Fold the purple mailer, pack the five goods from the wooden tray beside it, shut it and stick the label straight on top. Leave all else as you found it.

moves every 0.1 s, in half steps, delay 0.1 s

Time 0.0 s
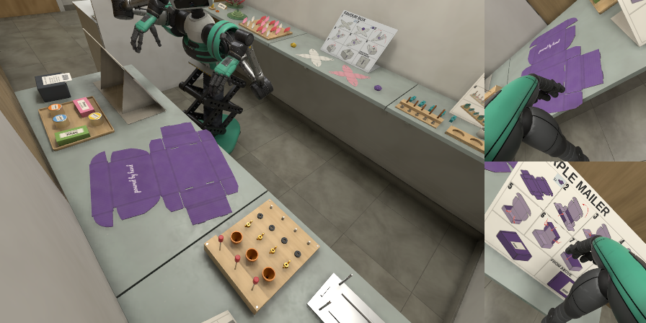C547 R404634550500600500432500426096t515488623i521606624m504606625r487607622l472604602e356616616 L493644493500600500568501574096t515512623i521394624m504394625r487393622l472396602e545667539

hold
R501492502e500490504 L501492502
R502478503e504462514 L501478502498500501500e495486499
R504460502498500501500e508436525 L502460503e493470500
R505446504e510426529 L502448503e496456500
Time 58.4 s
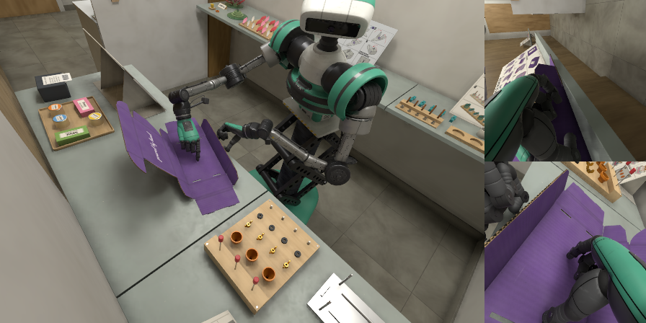C547 R471685433500600500546500411061t516495624i515598625m506543574r490540566l478539559e505645521 L498683441430564468542501409031t516485607i516422607m507456575r490460566l479461560e616674409

Ri500494501 L574494401512502486500
L572496402512500486500
Rt504508501 L567496398511500487500e577432434
L555502393508500490500e568430446
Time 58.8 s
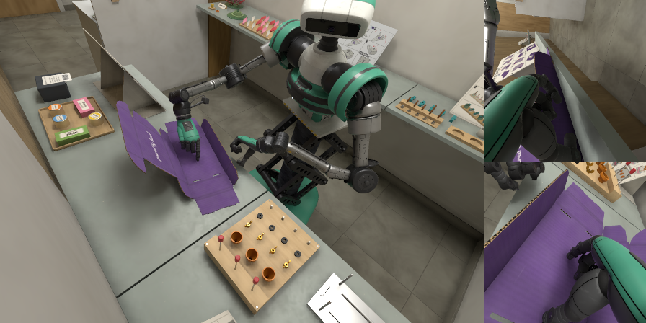C547 R471685433500600500546500411061t516495624i515598625m506543574r490540566l478539559e505645521 L514682421437573475542505409031t516485607i516422607m507456575r490460566l479461560e632664394

L544506386e558434457
L538510383e547444470
Rt504508502 L526512387e531462482
Rt503508502 L485510411
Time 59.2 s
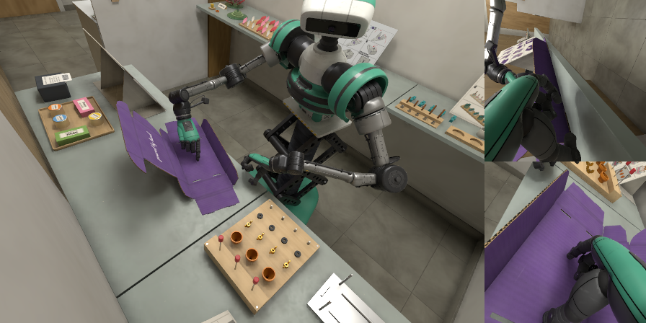C547 R471685433500600500546500411061t516495624i515598625m506543574r490540566l478539559e505645521 L526683396439576478542507410031t516485607i516422607m507456575r490460566l479461560e646649384

L444508440501500497500
Ri501495501 L432500463502500492500
Rt503509501 L439490475505500485500
L445484489508500482500
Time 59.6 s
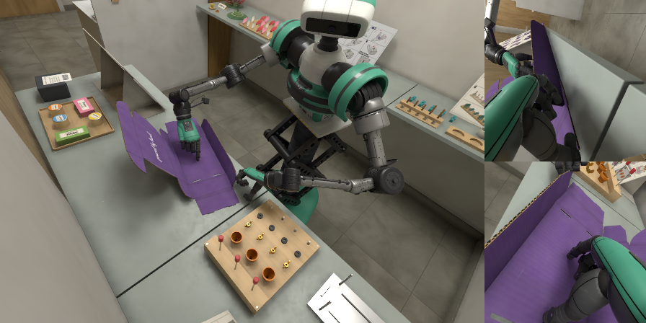C547 R471685433500600500546500411061t515495624i515598625m506543574r490540566l478539559e505645521 L518684384441578479542507410031t516485607i516422607m507456574r490460566l479461560e636651380

L445486497508502482500
Rt503509502i501494502 L445492509509502483500m499500500
L445498521509500483500
L449498532508500482500
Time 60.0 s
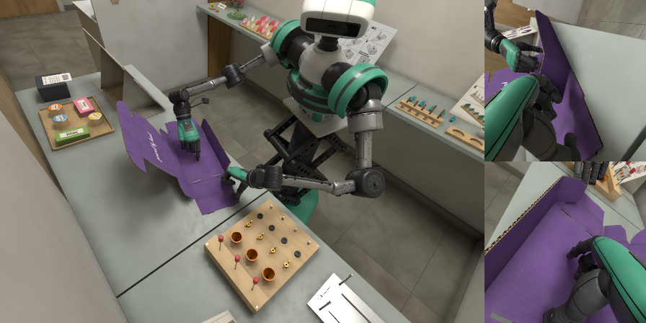C547 R471685433500600500545500411061t515495624i515598625m506543574r490540566l478539559e505645521 L507682384451586484542507409031t516485607i516422607m506456574r490460566l479461560e619653378

L458500539508502482500
L469504542509502483500
Ri501495501 L478508545505500485500i500500501m501500500
Rt502508501 L490510546504500491500
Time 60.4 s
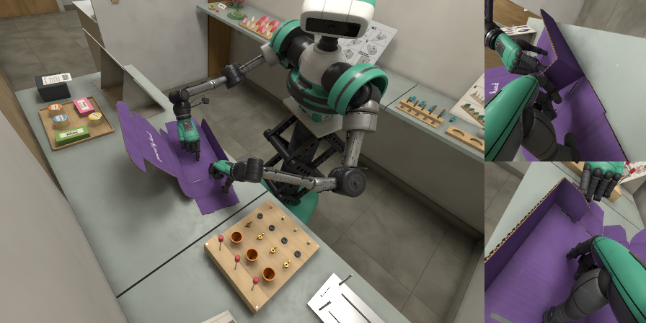C547 R471685433500600500545500411061t516495625i515598626m506543574r490540566l478539559e505645521 L499682391463592490542507409031t516485607i516422607m506456574r490460566l479461560e605653379

L498508543
Ri501495500 L507508540i500499500
L511506535
L508504521
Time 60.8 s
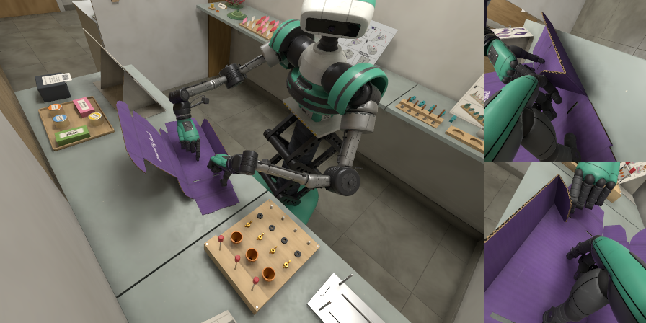C547 R471685433500600500545500411061t516495624i515598625m506543574r490540566l478539559e505645521 L498684401466594492542507410031t516485607i516422608m507456574r490460566l479461560e603655381

L499502503
Rt502508501 L487496470
L481490444498500501500i500500499
Ri501495502 L495490429495498508500
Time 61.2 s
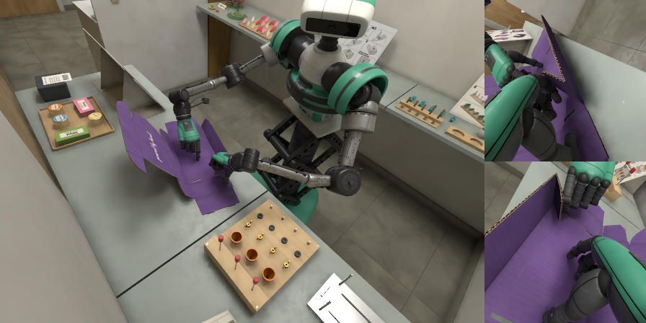C547 R471685433500600500545500411061t515495624i515598625m506543574r490540566l478539559e505645521 L498684399466594492542507410031t516485607i516421608m507456574r490460566l479461560e602654381

L516492425491496517500
Rt501508502 L522492436489484520500
L518492448486468520500
L513492455485460518500
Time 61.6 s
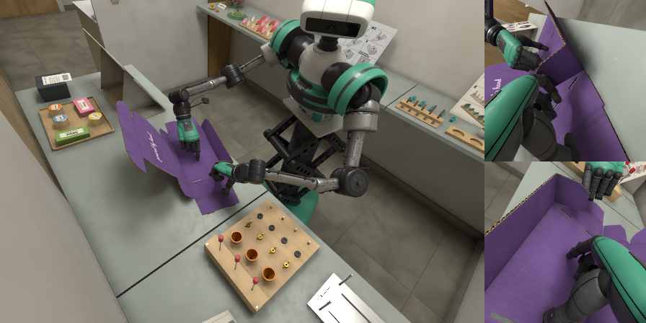C547 R471685433500600500545500411061t516495624i515598626m506543574r490540566l478539559e505645521 L500682386458589485546507411031t516485607i516421607m507456574r490460566l479461560e609653378

L511492459485462518500
Rt501508501 L506496475490478511500
L502500492496492505500
Rt501507501
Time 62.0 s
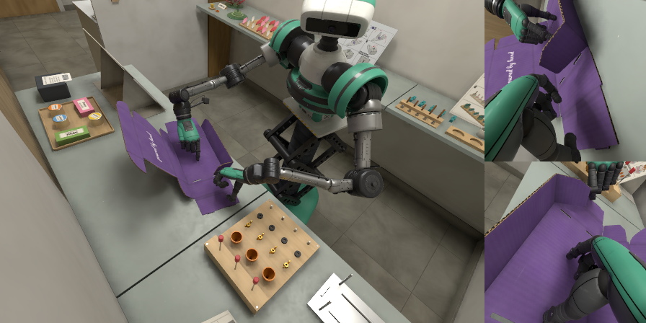C547 R471685433500600500545500411060t515495625i515598626m506543574r490540566l478539559e505645521 L502680378454582466565505424031t516485607i516421607m507456574r490460566l479461560e620653378

hold
L493500492
L471504459
L445508423
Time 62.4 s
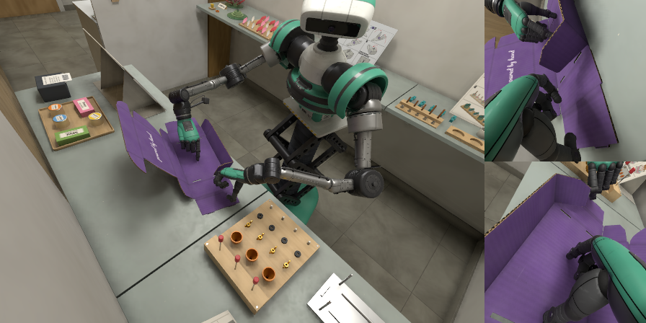C547 R471685433500600500545500411060t515495624i515598626m506543574r490540566l478539559e505645521 L502680377454582465566505425031t516485607i516421607m507456574r490460566l479461560e620653378

Ri501496500 L428510405
L421508409
Ri500496500 L408508427
L399508450
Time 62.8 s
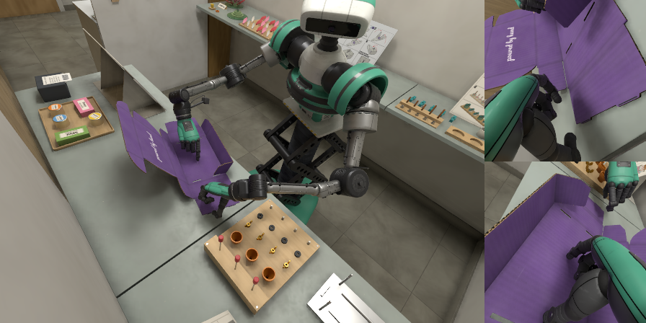C547 R471685433500600500545500411061t515495624i515598625m506543574r490540566l478539559e505645521 L489682360454582466566506425031t516485607i516421607m507456574r490460566l479461560e604652378

L401508501
Rt501507501 L421508544
Ri500496501 L478516562
L534518554
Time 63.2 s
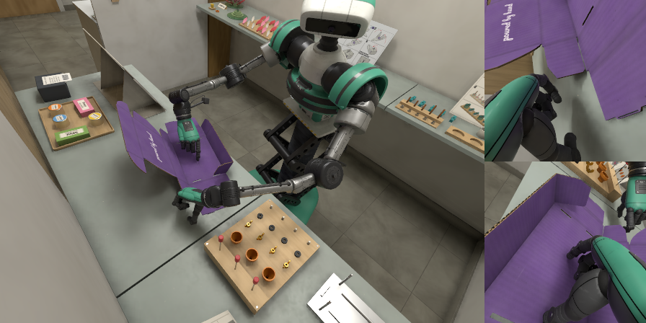C547 R471685433500600500545500411061t515495624i515598625m506543574r490540566l478539559e505645521 L469683360454582466566506425031t516485607i516421607m507456574r490460566l479461560e585649383

L559508533498508501500
Rt500507501i500496501 L559506526497518499500i500501501
L550506526495524499500
L539492531494522501500i500502501
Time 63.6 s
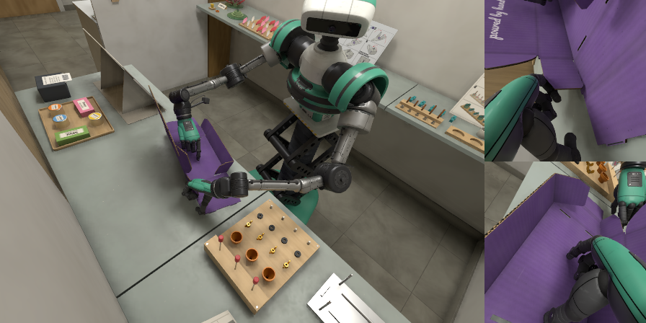C547 R472685434500600500546500411061t514495624i515597625m506543574r490540566l478539559e505645521 L479683366452582468562507422032t516485607i516420607m507456574r490460566l479461560e595652381

Rt501508502i499497502 L530490543497522502500i500501500
R499520503i498497501 L521496555498522504500
Rt501508502 L509500562498522504500
Ri497499500 L496504565497520502500i500496500
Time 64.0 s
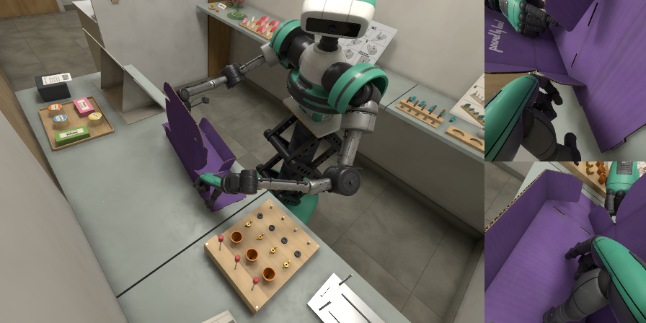C547 R472685434500600499546499411061t515495624i517597626m506543574r490540566l478539559e505646521 L485681373445579473550506414029t516485607i516425608m507456574r490460566l479461560e602653380

Rt501508501 L484508567497512502500i499494499
Ri497501499 L476508554498504504500i500496499
Rt500507501 L470510543498502504500i500497499
L464510533
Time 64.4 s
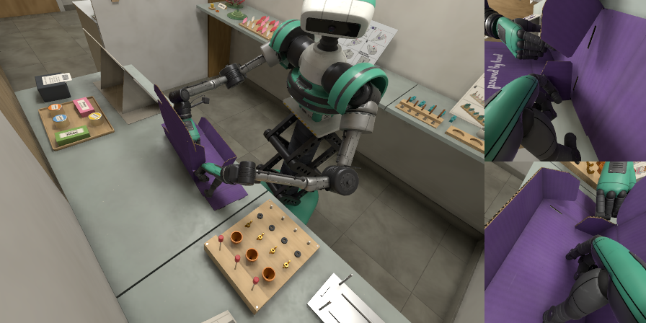C547 R472685434500600500546500411060t515496625i515597626m506543574r490540566l478539559e505646521 L483682387441578478542506410031t516485607i516422607m507456574r490460566l479461560e600656383

Ri499501500 L457508525498500501500
Rt500507501 L457508518498498501500
L471506510l501500500
Rt500507501i502502499 L491504505i499500501l501499501
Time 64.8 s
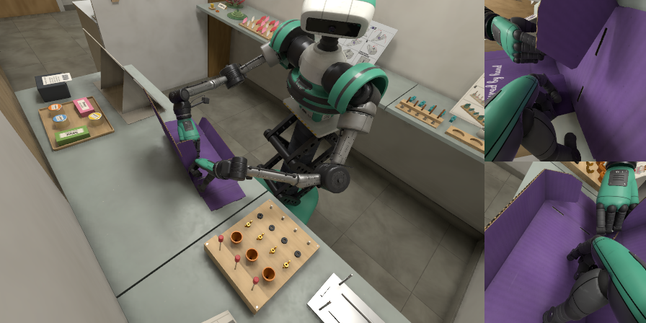C547 R471685434500600500545500411060t515495625i512596626m506543574r490540566l478539559e505646521 L476683391440576477542506410032t516485607i516420607m507456574r490460566l478462559e595656385

L523498496498502497500
Ri503503499 L549494481
Rt499508501 L553490455500500496500i500501501
Ri503502500 L544486437502500492500
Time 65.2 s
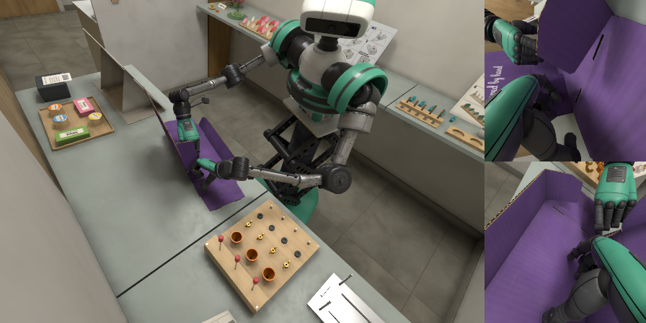C547 R471685434500600500545500411061t516495624i513597625m506543574r490540566l478539559e505646521 L480683390440577477542506409032t516485607i516420608m507456574r490460566l479461560e598656384

L537464448508500479500i500501500
L535440468512502465500
L534426480515502459500
L534430482514500461500
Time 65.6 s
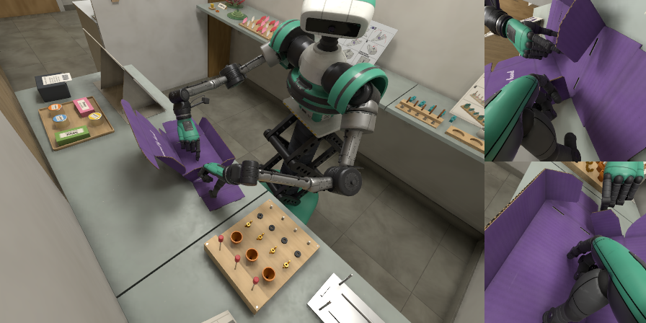C547 R471685434500600500545500411062t516495624i515599625m506543574r490540566l478539559e505646521 L491673380454587483542504409031t516485607i516421608m507456574r490460566l479461560e599648376

Ri502500501 L522454490510500473500
hold
Rt498508501
hold
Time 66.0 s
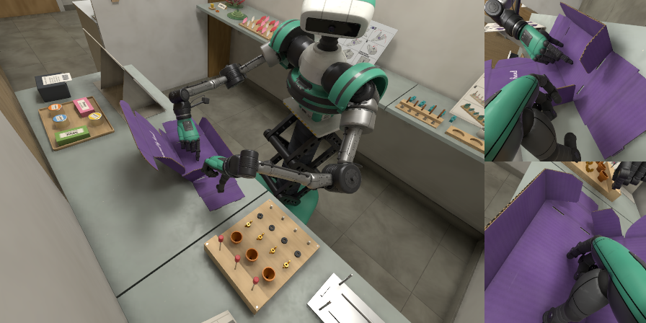C547 R471685434500600500545500411062t516495624i515599626m506543574r490540566l478539559e505646521 L495666379467594488542503409031t516485607i516421608m507456574r490460566l479461560e596644374

Ri502500500 L501502497501498497500
R503520501 L517508497509486488500
R503522501 L534516494519476477500
R503524501i502499500 L541532487523472472500
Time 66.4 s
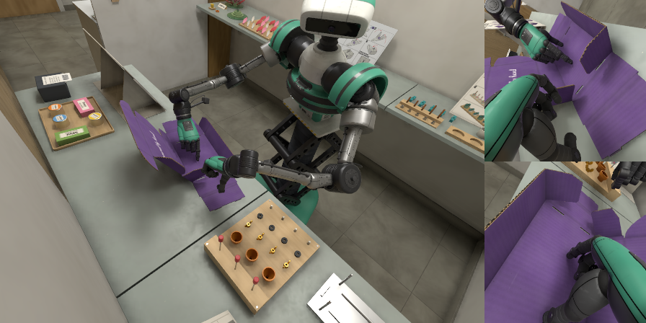C547 R471685434500600500545500411062t516495624i515599625m506543574r490540566l478539559e505646521 L497666379471595489546504411031t516485607i516421608m507456574r490460566l479461560e596644374

R503526501t498509502 L536546479521474473500
Rt498510502i501499500 L528564472518480475500
L518570468516488479500
L508548479511494487500
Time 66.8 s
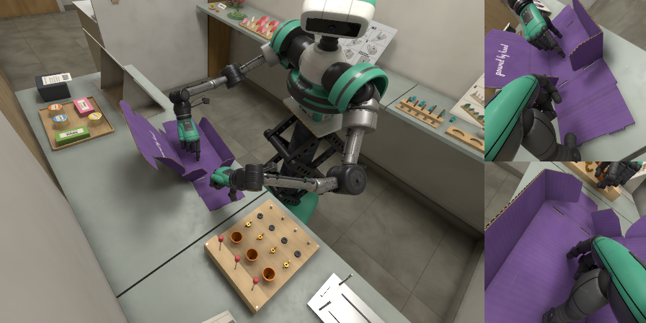C547 R471685434500600500545500410062t515494624i515599625m506543574r490540566l478539559e505646521 L505675376490600501562507422031t516485607i516421608m507456574r490460566l479461560e601646374

hold
hold
L497500499
Ri502499501 L497504499
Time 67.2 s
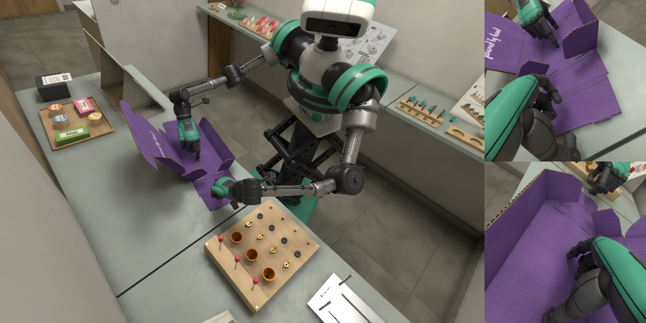C547 R471685434500600500545500411062t515494624i515599625m506543574r490540566l478539559e505646521 L507681373496600506565507424031t516485607i516421608m507456574r490460566l479461560e600646375

Rt498510501i502498501 L497516499
L496530500
L496538500
L496538500
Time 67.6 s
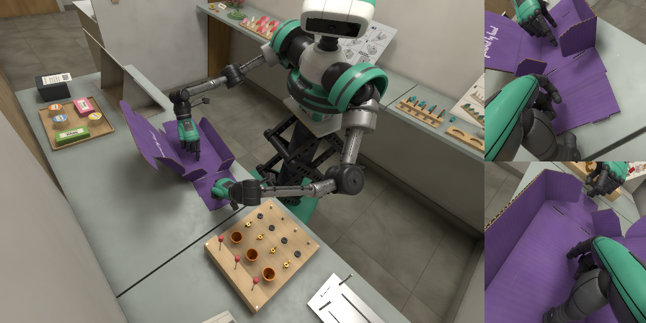C547 R471685434500600500545500411062t515494624i515599625m506543574r490540566l478539559e505646521 L507684374496600505565507424031t516485607i516421608m507456574r490460566l479461560e600647375

Rt497511502 L492524507
L487510517
L485504523
L486504520
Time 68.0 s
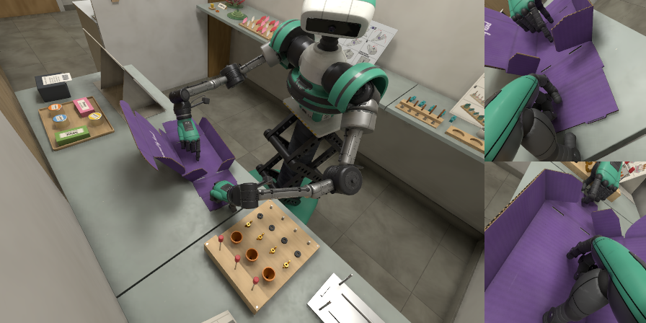C547 R471685434500600500545500410062t515494624i515599625m506543574r490540566l478539559e505646521 L506689375495600505565507424031t515485607i516421608m507456574r490460566l479461560e599649377

L489504513t501500500
hold
hold
Lt501497499
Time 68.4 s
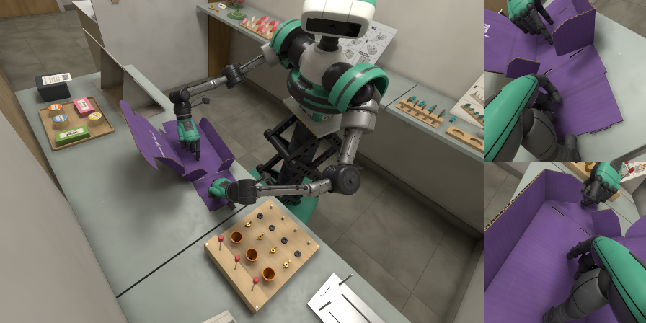C547 R471685434500600499544500410062t515494624i515598625m506543574r490540566l478539559e505646521 L505688377496600505565506424033t515487608i516421608m507456574r490460566l479461560e598649377

Rt497511501 L494500506
L494494506t501496499
L492486507
L493480509t501495498
L491474512t501495497
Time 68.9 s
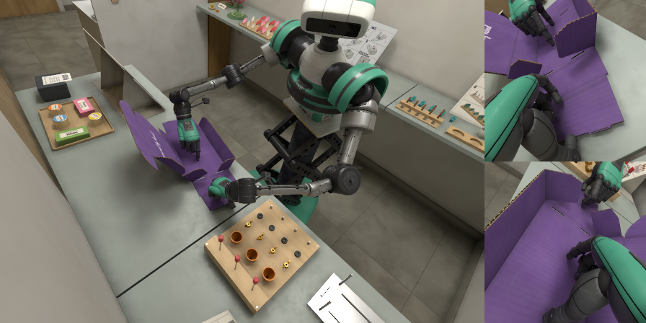C547 R471685434500600499544500410062t515494624i515598625m506543574r490540566l478539559e505646521 L505686377496600505565506424033t516487608i516421608m507456574r490460566l479461560e598649377

L489472516t501494497
Rt497512502 L486470520
L485472523t501494497
L483478526t501494497
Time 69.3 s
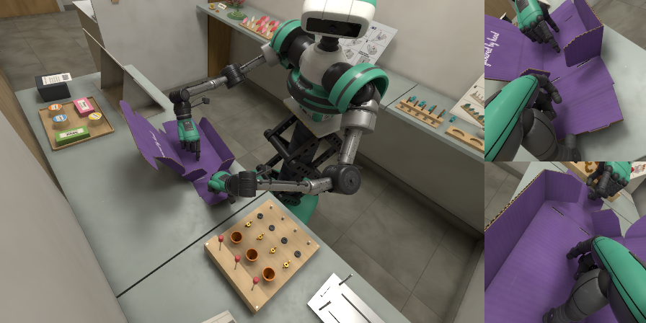C547 R471685434500600499544499410062t515493624i515598625m506543574r490540566l478539559e505646521 L504680379496600505565506424032t516486608i516421608m507456574r490460566l479461560e597648376

Rt497513502 L483484526t501495497
L484494521
Lt500497498
L493510509
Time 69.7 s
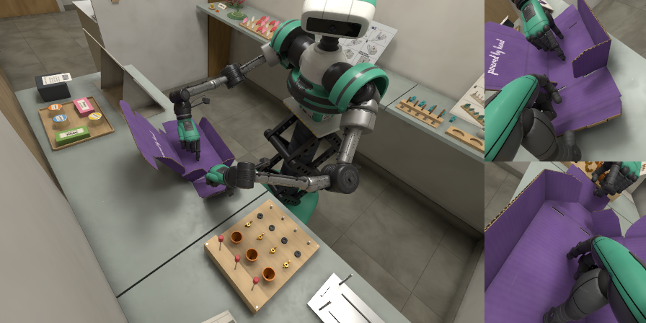C547 R471685434500600500544500410062t515494624i515598625m506543574r490540566l478539559e505646521 L502676382496600505565506424028t517482606i516421608m507456574r490460566l479461560e596647376

Lt499500499
Lt499501500
L492510507503500501500t500502500
L486500508511500507500t500502500
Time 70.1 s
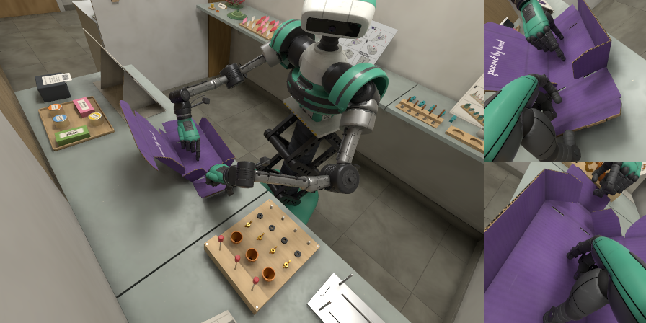C547 R471685434500600500544500410062t515494624i515599625m506543574r490540566l478539559e505646521 L502676382495600505565506424028t516482606i516421608m507456574r490460566l479461560e596647376

L482490513520500514500
Rt498512501 L479486519526500520500
L479486527527502521500
L477488532528502523500t498501500
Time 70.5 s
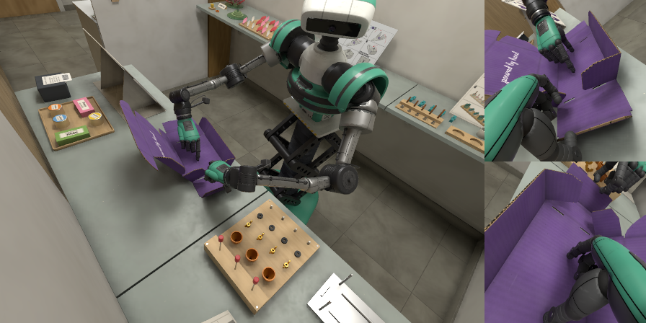C547 R471685434500600500544500410062t515494624i515599625m506543574r490540566l478539559e505646521 L499672385485597517563523426030t517483607i516421608m507456574r490460566l479461560e596649377

L476490535530500524500
L478494534531500526500t500501501
Ri501497501 L480504533530500524500
L481510530527500521500
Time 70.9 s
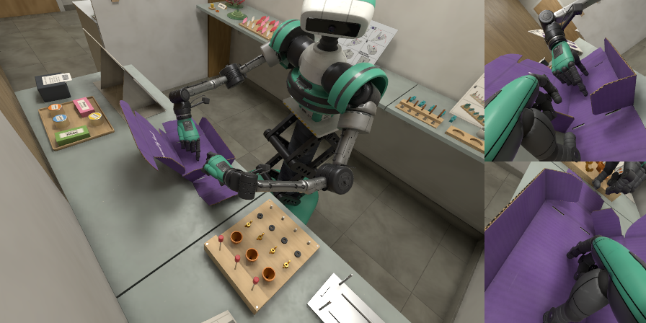C547 R471685434500600500544500410062t515495624i515599625m506543574r490540566l478539559e505646521 L494670395467586539555551434031t516484607i516421608m507456574r490460566l479461560e597656384

L482512525523498519500
Ri502497501 L489510513514500512500
L495506503506500503500
Ri502496501
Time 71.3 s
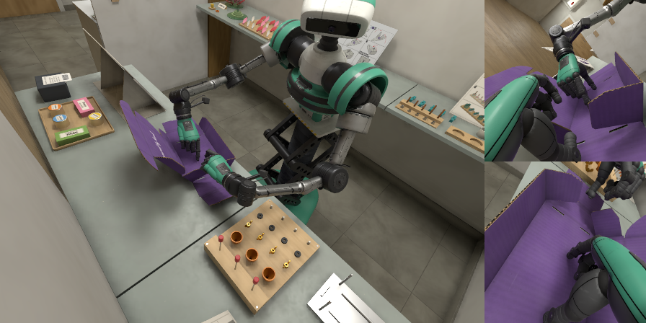C547 R471685434500600500545500410062t515494624i515599625m506543574r490540566l478539559e505646521 L491671398459578548550563441031t516484608i516421608m507456574r490460566l479461560e597660388

hold
L499500494
L512486470496496498500
Rt497513502 L529474439494492494500
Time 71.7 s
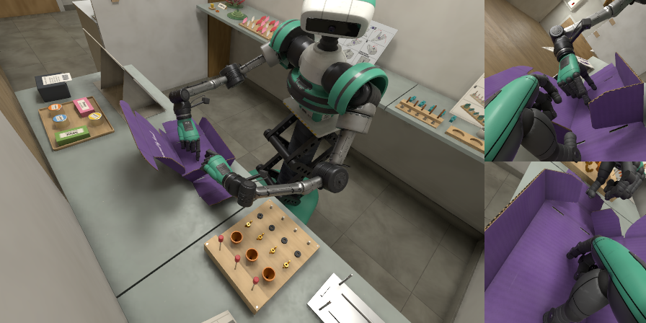C547 R471685434500600500544500410062t515494624i515599625m506543574r490540566l478539559e505646521 L492671398459578548551563441031t516484608i516421608m507456574r490460566l479461560e597660388

L539482421496486498500
L542498417501480502500e551494480
L542512417505476504500
L537518420508478505500
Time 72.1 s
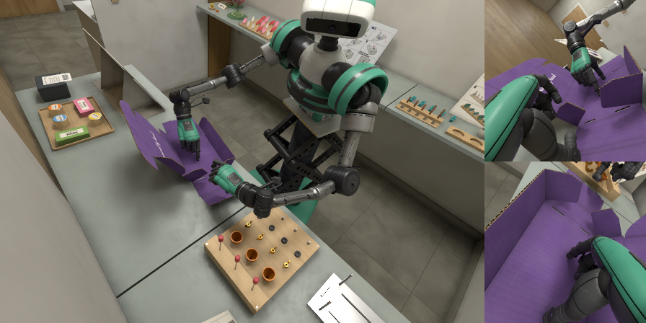C547 R471685434500600500544500410062t515494624i515599625m506543574r490540566l478539559e505646521 L500667382454579541558562446031t516484608i516421608m507456574r490460566l479461560e605658384

L522514450505486504500
L507506480
hold
L496504500
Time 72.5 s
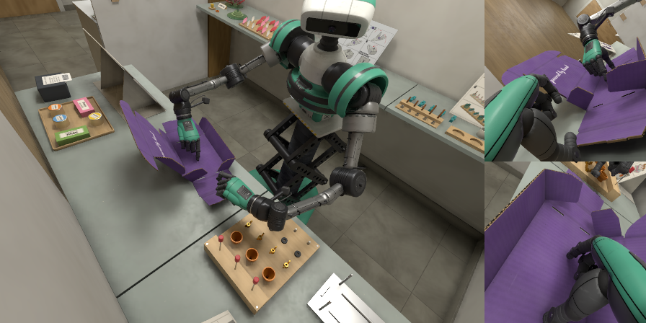C547 R471685434500600500544500410062t515494624i515599625m506543574r490540566l478539559e505646521 L505669373449576539560565453031t516484608i516421608m507456574r490460566l479461560e611659384

hold
Ri501496501
hold
L496504498
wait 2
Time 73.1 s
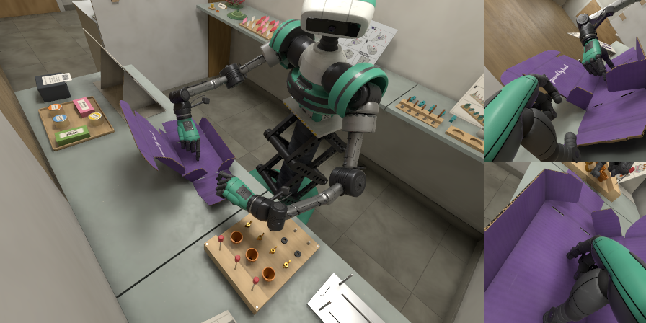C547 R471685434500600500545500410062t515494624i515599625m506543574r490540566l478539559e505646521 L504669373449576539560564453031t516484608i516421608m507456574r490460566l479461560e611659384

hold
Ri501495501 Lt500501501i500499502m500500501
Lt501505507i500494509m499499511r500501505l500501501
Lt502513514i502484516m498486534r499499525l501503513
Lt498521514i503480514m498463546r496473550l499491537
Lt498521508i504485507m499443536r497442548l495459546
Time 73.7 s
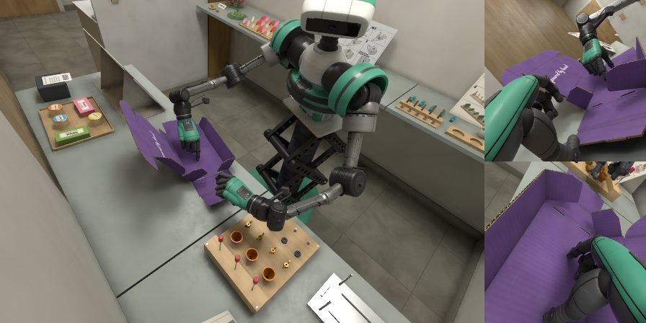C547 R471685434500600500545500411062t515494624i515598625m506543574r490540566l478539559e505646521 L504669373449576539560564453042t517490616i516413619m505455590r490462575l479463564e610659384

Lt499513502i504494501m500459516r499442527l491439529
Ri502495501 Lt500505499i503496499m500476501r501460504l494447504
Lt500502499m500489499r501483498l499477495
Ll500490495
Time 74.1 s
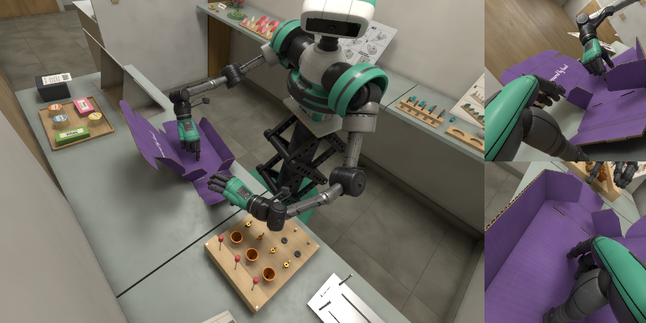C547 R471685434500600500545500411062t515494624i515598625m506543574r490540566l478539559e505646521 L504669373449576539560564453096t516510624i521397625m504401626r488401623l472406607e610659384

hold
Ri502495501 L496504500502498499500l499494497
L491520508504494502500
L485534518505490504500
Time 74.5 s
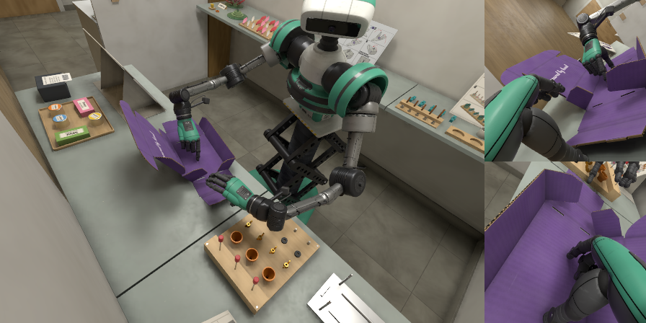C547 R471685434500600500545500410062t515494624i515599625m506543574r490540566l478539559e505646521 L504670373448576539561565454096t515512623i521394624m504394625r488394622l472396602e611660385

L481528530502492503500
L478506534
Rt498514502 L482476525
L488452512
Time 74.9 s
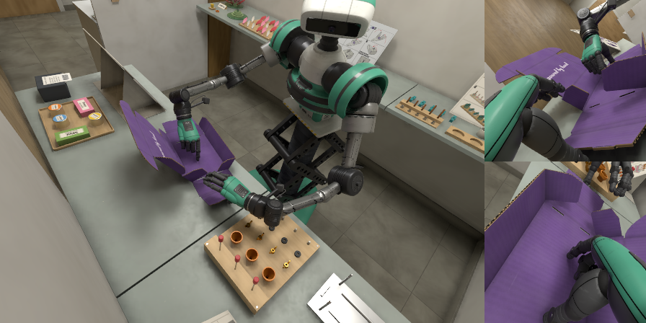C547 R471685434500600500544500410062t515494624i515599625m506543574r490540566l478539559e505646521 L501674379445574538561567457096t515512623i521394624m504394625r488394622l472396602e611663388

L489438513500504500500
L485436523502508499500
Ri502494502 L480442533502512499500
L476450542500514500500
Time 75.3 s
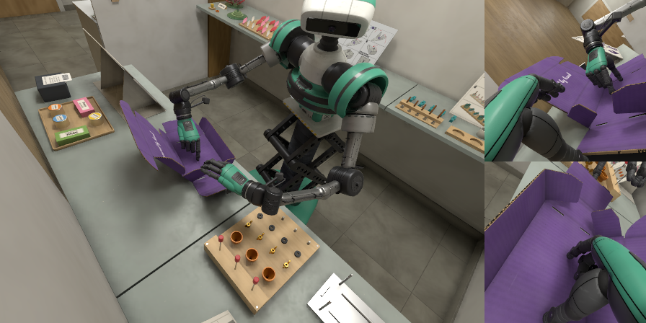C547 R471685434500600500545500410062t515494624i515598625m506543574r490540566l478539559e505646521 L499662383446575539560567456096t515513622i521394624m504394625r488394622l472396602e609660386

L471462549500514500500e470490492
L470478552500514500500
L471494549500514500500
L471506549503514501500
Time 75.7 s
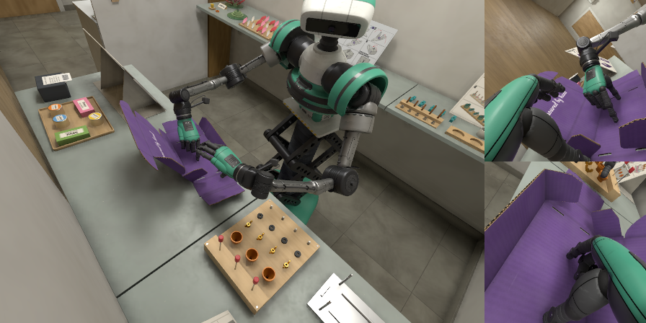C547 R471685434500600500545500410062t515494624i515598626m506543574r490540566l478539559e505646521 L493653394451575545555566449096t515512623i521394624m504394625r488394622l472395602e601658384

L474522543503512501500
Rt497513501 L477530537500510500500
L486522520
Ri501494501
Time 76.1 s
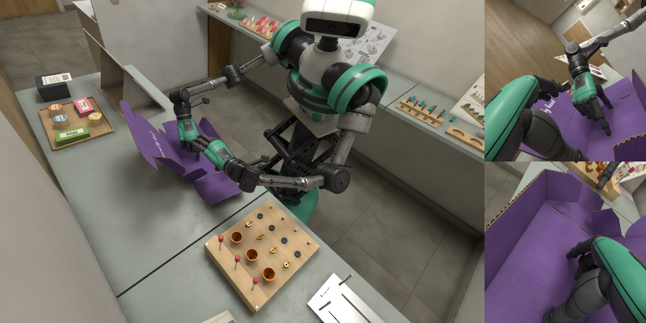C547 R471685434500600500545500410062t515494624i515598626m506543574r490540566l478539559e505646521 L489657403455574549550567445096t515512623i521394624m504394625r488394622l472395602e597659387

hold
Rt497514502
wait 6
Ri502494501
hold
Rt498515502
hold
